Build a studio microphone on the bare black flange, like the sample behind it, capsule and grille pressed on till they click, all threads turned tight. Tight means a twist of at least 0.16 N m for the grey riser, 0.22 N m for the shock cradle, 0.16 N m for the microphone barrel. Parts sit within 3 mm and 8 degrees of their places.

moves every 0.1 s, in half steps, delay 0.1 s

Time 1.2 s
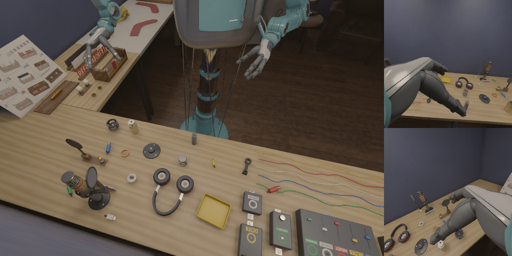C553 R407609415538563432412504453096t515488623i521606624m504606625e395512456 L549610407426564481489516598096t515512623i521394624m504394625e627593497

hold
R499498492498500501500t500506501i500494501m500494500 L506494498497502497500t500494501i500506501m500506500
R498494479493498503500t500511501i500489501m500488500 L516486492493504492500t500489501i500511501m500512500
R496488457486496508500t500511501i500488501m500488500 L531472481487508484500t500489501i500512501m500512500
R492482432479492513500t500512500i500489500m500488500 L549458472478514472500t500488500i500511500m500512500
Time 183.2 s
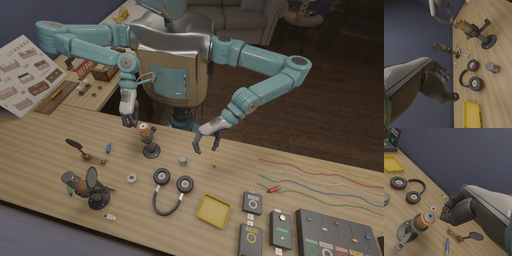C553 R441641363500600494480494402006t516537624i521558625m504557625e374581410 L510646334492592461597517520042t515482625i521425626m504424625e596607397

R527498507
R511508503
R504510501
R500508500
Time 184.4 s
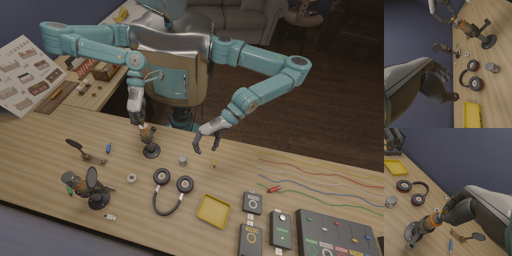C553 R446641364501600493480493402006t515537624i520558625m505557625e380580407 L510646334492592461597517520042t515482625i521425626m504424625e596607397

hold
hold
R500504500
R500510500
hold
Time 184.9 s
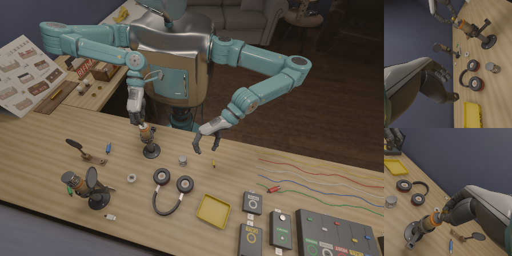C553 R446642364501600493480493402006t515537624i520558625m505557625e379580407 L510646334492592461597517520042t515482625i521425626m504424625e596607397

R500504500
hold
hold
Rt501511497i500493498m500496499
Rt502522491i500486494m500492497
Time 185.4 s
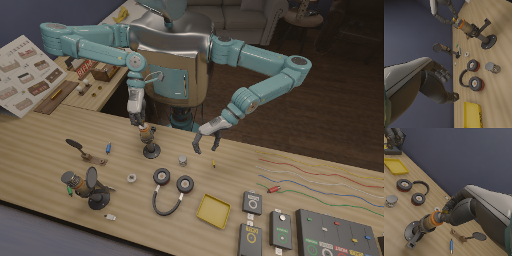C553 R446642364501600493480493402006t515537624i520558625m505557625e380581406 L510646334492592461597517520042t515482625i521425626m504424625e596607397

R500504500t504534483i499478489m500488494
R500510500t504535481i499477488m500487493
R500516500
R500518500e503502497
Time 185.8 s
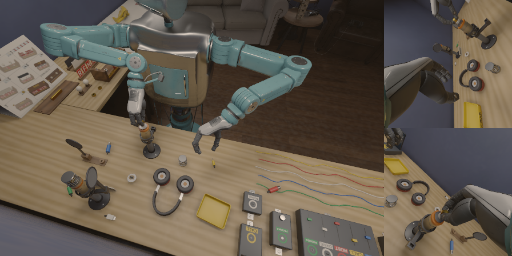C553 R446643364501600493480493402003t515538624i521557625m503557625e380582406 L510646334492592461597517520042t515482625i521425626m504424625e596607397

R497520500i500476488m502488494 Le500504500
R497526500
R497532500t505535481i500477489
R497534500
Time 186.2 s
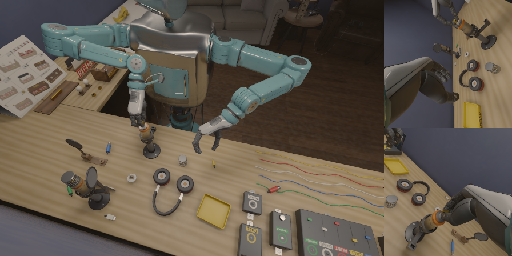C553 R446645364501600492480492402003t516539623i519557625m504556624e380582406 L510646335492592461597517520042t515482625i521425626m504424625e596607397

hold
hold
hold
R497522500
R497514500
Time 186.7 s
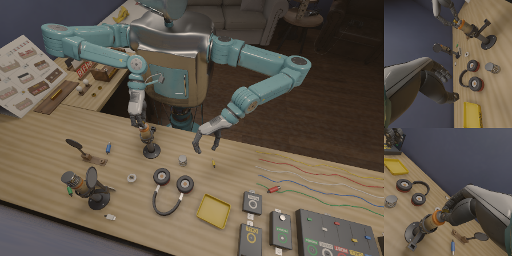C553 R446645364501600491480491402003t516539624i522557625m504556624e380582406 L510646335492592461597517520042t515482625i521425626m504424625e596607397

R499504499
R500496500
R500496500
hold
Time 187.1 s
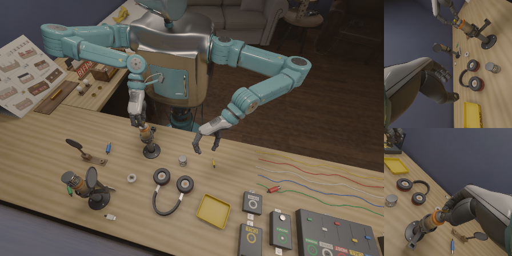C553 R446644364501600493480493402003t517538624i522557625m504556625e380582406 L510646334492592461597517520042t515482625i521425626m504424625e596607397

hold
Rt501519492i499488495m500494497
Rt500499500i500499500m500499500
Ri500501500m500501500
Rt500499500i500502500m500502500
Rt500499500i500502500m500502500
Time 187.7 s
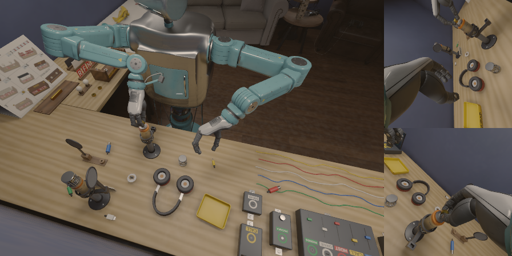C553 R446644364501600493480493402007t517536624i522559625m504557625e380582406 L510646334492592461597517520042t515482625i521425626m504424625e596607397

Rt500498500i500502500m500503500
Rt499494500i500505500m500505500
Rm500505500
Ri499502500
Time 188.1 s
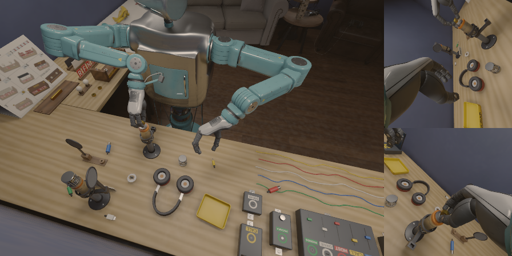C553 R446644364501600493480493402016t516532624i522563625m504562625e380582406 L510646334492592461597517520042t515482625i521425626m504424625e596607397

hold
hold
hold
R500490500t499497500i500504500m500504500 L491510506499504499500t500505500i500495500m500496500
R496478501500498500500 L480524511499508496500t500507500i500493500m500493500
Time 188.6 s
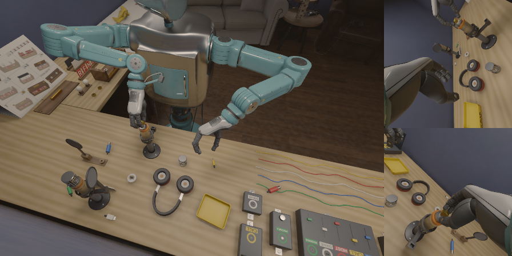C553 R446644364501600493480493402020t516529624i521564625m504564625e380582406 L510646334492592461597516519042t515482625i521424626m504424625e596607397

R482470501500492500500i500503500 L464544521499514493500
R463468502499486501500e454486536 L449562528496518490500
R435478505500474503500t500499500e423498559 L435578536496522487500
R409492507501462504500e399520579 L429584542495526486500
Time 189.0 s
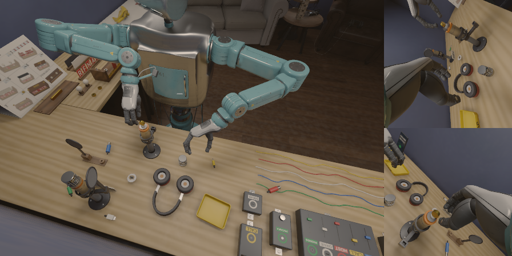C553 R440638365501600492488493401026t515527624i521568625m504568625e375579410 L501657339493591460599511508055t515488625i521418626m504417625e593609393

R385506509501454504500e381544605 L432582539496524487500
R374516511499448504500e387556625 L439570535496522490500
R370520513491446508500e407558633 L457552525497516491500
R371520514483446514500 L474532517497510494500e476520481
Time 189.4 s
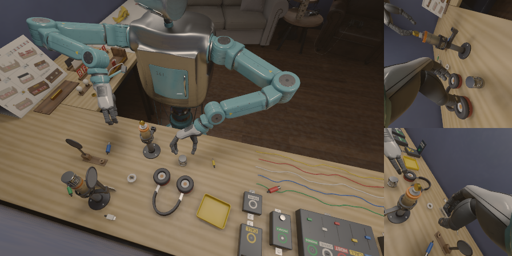C553 R416639366500600492522492403027t515526624i521568625m504568625e352587431 L488673347494591458600502491056t515488625i521418626m504417625e583614382

R374520514476448521500 L489516508
R377522514471450525500
R385520514474454528500
R398518513480460528500
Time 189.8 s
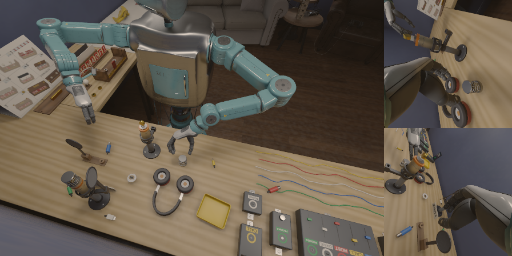C553 R389643369492596473558482420027t515526624i521568625m504568625e340599458 L485676348495590458599500488056t515488625i521418626m504417625e580617380

R425512506487470521500
R452508502494480514500
R476504501498490510500
R493502501
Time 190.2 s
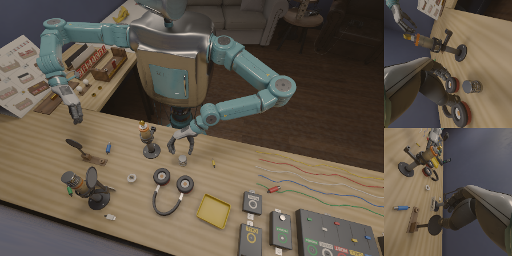C553 R375646370486592463574485434027t515526624i521568625m504568625e339604469 L486676348495590458599500488056t515488625i521418626m504417625e580617380

hold
hold
L500514500
L500530500
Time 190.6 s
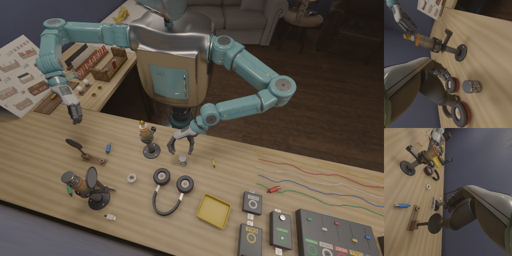C553 R374646370485592463574486435027t515526624i521568625m504568625e339604469 L486676348495590458599500488056t515488625i521418626m504417625e580617380

L500552500
L500566500501500499500
L500562500
L500548500
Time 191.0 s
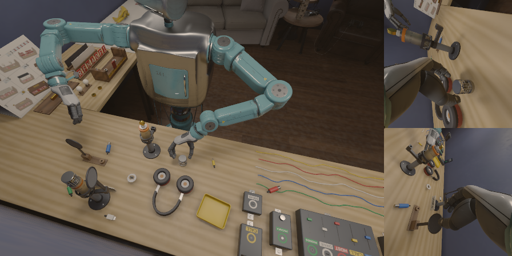C553 R375646370485592463574486435027t515526624i521568625m504568625e339604469 L486687348495591458599500488056t515488625i521418626m504417625e579621379

L501530501
L501516501
L500506500
hold
